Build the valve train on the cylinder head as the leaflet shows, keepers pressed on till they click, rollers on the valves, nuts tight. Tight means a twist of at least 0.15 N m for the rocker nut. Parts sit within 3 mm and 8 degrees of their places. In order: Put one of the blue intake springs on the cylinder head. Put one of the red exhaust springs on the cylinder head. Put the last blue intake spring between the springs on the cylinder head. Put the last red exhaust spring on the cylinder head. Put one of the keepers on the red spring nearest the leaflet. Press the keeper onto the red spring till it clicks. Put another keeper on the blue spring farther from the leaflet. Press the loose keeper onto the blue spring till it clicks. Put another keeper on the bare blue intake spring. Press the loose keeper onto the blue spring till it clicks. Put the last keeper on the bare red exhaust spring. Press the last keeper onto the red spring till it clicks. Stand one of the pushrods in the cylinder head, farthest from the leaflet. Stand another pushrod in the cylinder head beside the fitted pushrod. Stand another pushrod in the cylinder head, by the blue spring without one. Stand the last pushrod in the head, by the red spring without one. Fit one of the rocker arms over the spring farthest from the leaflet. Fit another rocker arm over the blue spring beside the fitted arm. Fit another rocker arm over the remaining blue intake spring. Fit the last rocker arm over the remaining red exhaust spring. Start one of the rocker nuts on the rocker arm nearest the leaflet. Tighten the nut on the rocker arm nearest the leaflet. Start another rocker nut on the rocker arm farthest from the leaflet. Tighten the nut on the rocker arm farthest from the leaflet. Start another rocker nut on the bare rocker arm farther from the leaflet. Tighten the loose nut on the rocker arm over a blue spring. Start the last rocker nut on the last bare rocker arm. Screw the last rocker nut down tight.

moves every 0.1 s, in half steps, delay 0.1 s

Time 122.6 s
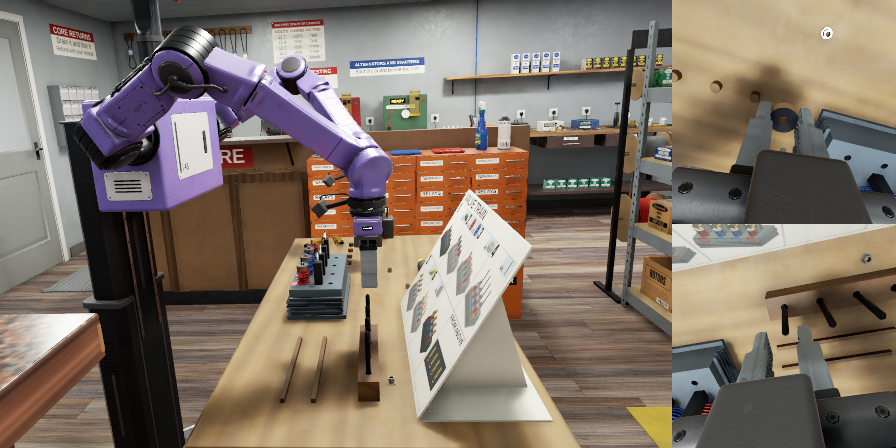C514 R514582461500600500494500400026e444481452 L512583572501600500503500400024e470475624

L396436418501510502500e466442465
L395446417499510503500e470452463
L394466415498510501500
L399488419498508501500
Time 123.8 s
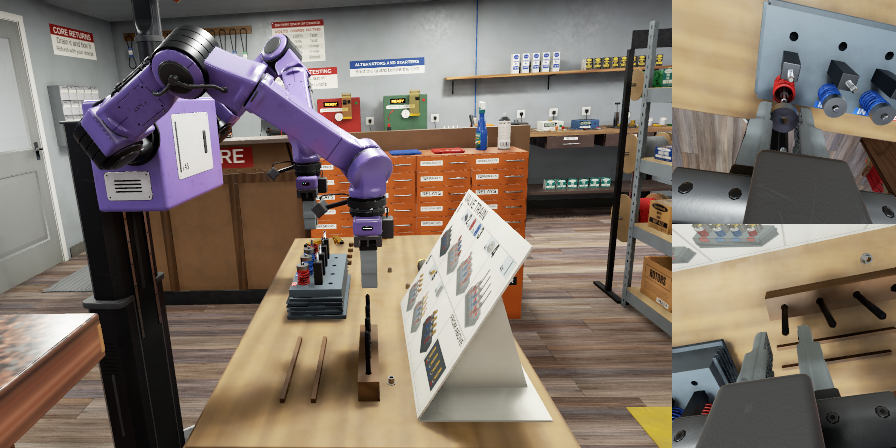C514 R514582461500600500494500400026e444481452 L482576549500600500493500400024e465466610

L500506500
L500512500
L498518501
L498520501
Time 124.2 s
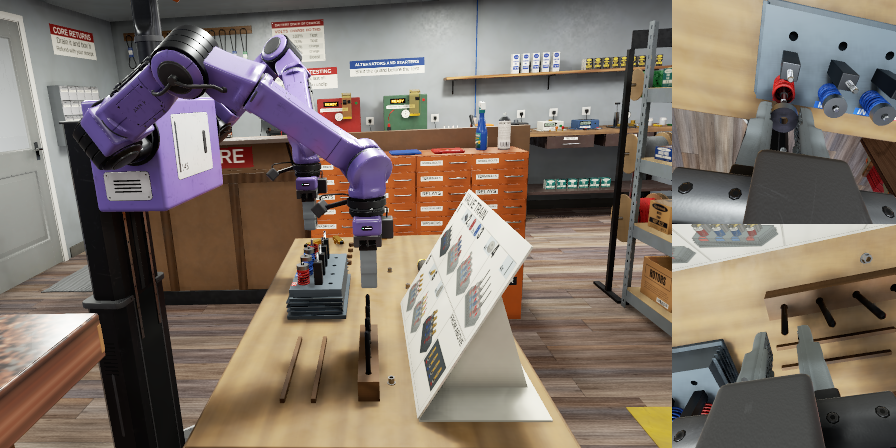C514 R514582461500600500494500400026e444481452 L482577548500600500493500400024e465467609

L500524500
L500528500
L500532500
L500534500e508514480
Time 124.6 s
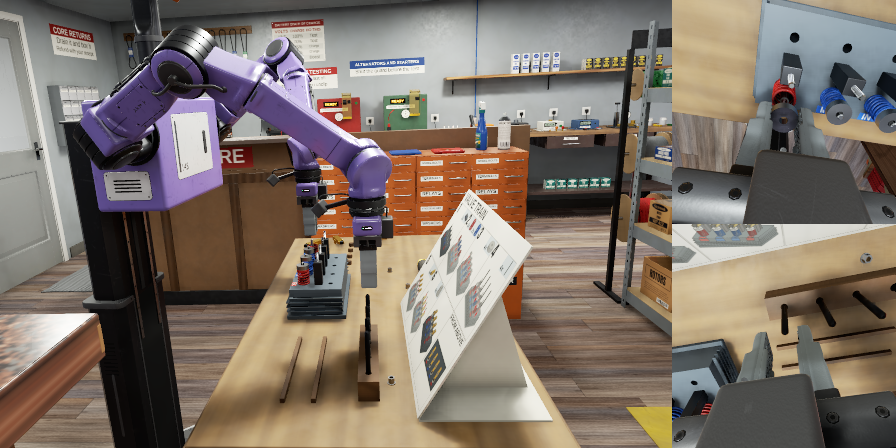C514 R514582461500600500494500400026e444481452 L482582549500600500493500400024e467469608

L500530500
L500524500
L500514500
hold
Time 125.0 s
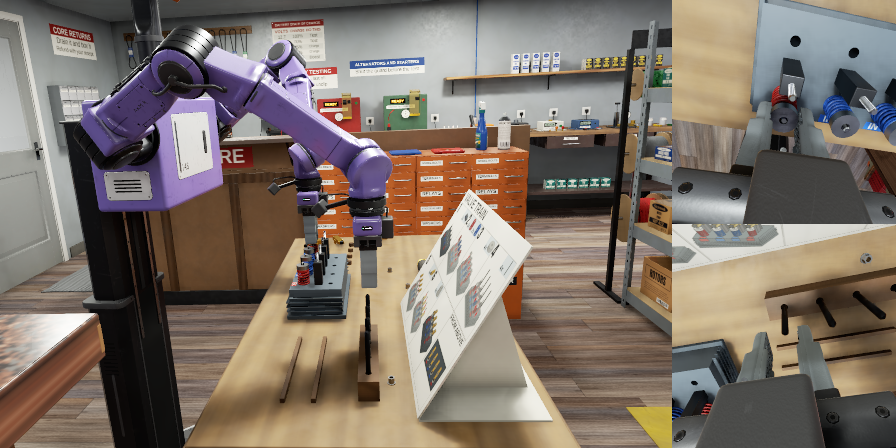C514 R514582461500600500494500400026e444481452 L482586548500600500493500400024e468471605

hold
hold
L500500500500500500510
L500500500500500500509
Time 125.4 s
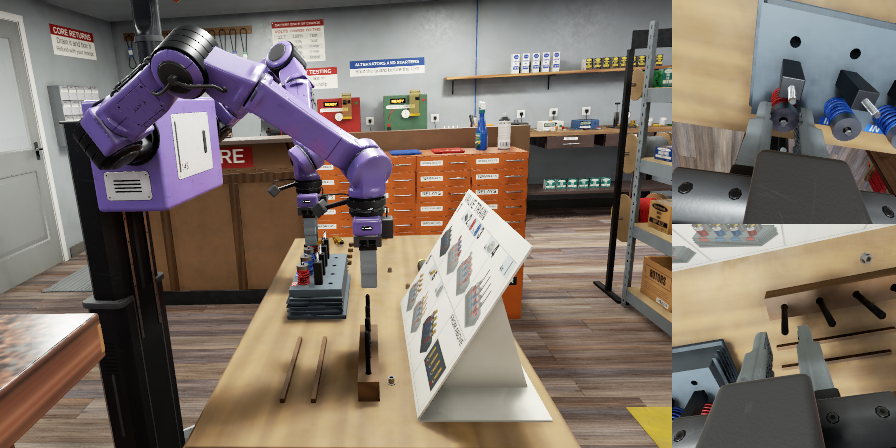C514 R514582461500600500494500400026e444481452 L482587548500600500493500400029e468471605

L500498500
L500488500
L500478500
L500480500
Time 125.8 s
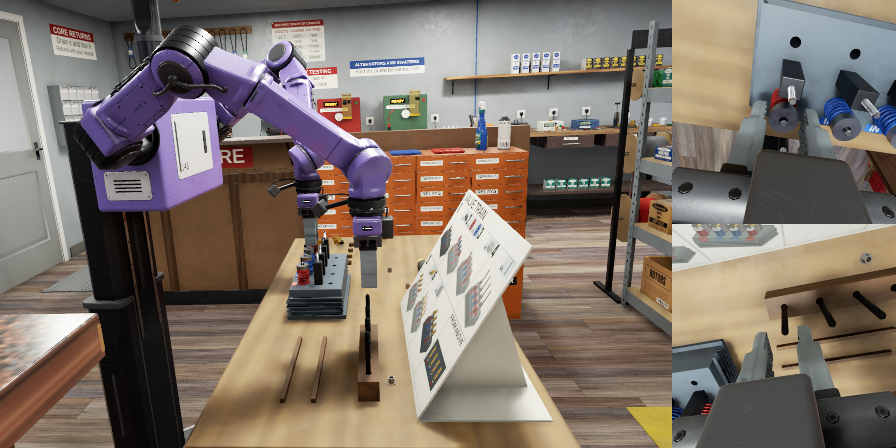C514 R514582461500600500494500400026e444481452 L482586548500600500493500400033e468471606

L498488501
hold
hold
hold
